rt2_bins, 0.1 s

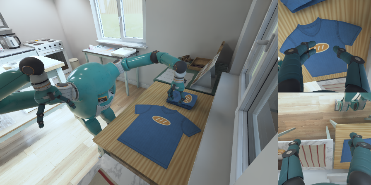R 242 -367 287, 0 0 -100, 0 100 0, 126, tips 0 -75 146, 12 74 147, -12 74 147. L 624 167 161, 0 0 -100, 94 -33 0, 45, tips 0 32 145, 12 -31 147, -12 -31 146. Base. Camera 815 -514 687, -48 68 -56, 83 55 -5

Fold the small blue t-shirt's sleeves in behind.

0 128 128 128 128 128 128 0 128 128 128 128 128 128 128 128 128 132 134 120 128 128 139 162 128 128 128 128 128 128 128 128 128 128 128 128
